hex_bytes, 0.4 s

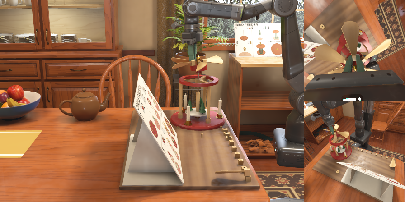R 178 315 1666, 5 100 -1, 51 -2 86, 11. Base. Camera 1382, 0 29 96, 100 1 0

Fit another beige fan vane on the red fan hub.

8087FE81E8067F17FFFFF800800800
